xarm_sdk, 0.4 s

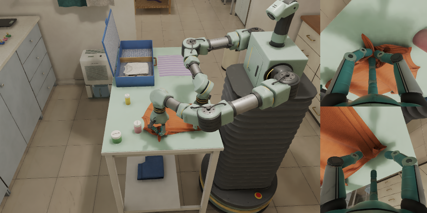R 371 129 894, 0 0 -100, -44 90 0, 59, tips 0 -38 147, 33 19 147, -33 19 147. L 582 154 861, 0 1 -100, 100 -4 0, 3, tips 0 9 145, 12 -4 145, -3 -6 142. Base. Camera 602 1083 1855, -2 -75 -66, -100 3 -1
right.set_servo_cartesian([371.5, 128.7, 894.4, -179.9, -0.2, -154.0])
right.set_gripper_position(356)
right.move_thumb(0.0, -37.8, 146.6)
right.move_index(32.6, 18.6, 147.0)
right.move_middle(-32.8, 19.0, 146.5)
left.set_servo_cartesian([581.5, 153.8, 861.3, 179.7, -0.7, 87.7])
left.set_gripper_position(17)
left.move_thumb(0.0, 8.6, 145.3)
left.move_index(12.2, -4.0, 145.5)
left.move_middle(-2.8, -6.2, 141.8)
base.move(0.0, 0.0, 0.0)

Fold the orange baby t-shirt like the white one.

right.set_servo_cartesian([371.3, 127.2, 894.7, -180.0, -0.2, -154.0])
right.move_thumb(0.0, -37.7, 146.5)
right.move_index(32.8, 18.6, 146.9)
right.move_middle(-33.0, 19.4, 147.1)
left.set_servo_cartesian([581.0, 149.6, 864.6, 179.7, 0.4, 86.8])
left.set_gripper_position(179)
left.move_thumb(0.0, -18.3, 125.6)
left.move_index(-22.6, 13.6, 115.0)
left.move_middle(21.2, 12.5, 117.0)
base.move(0.1, -0.1, 0.0)
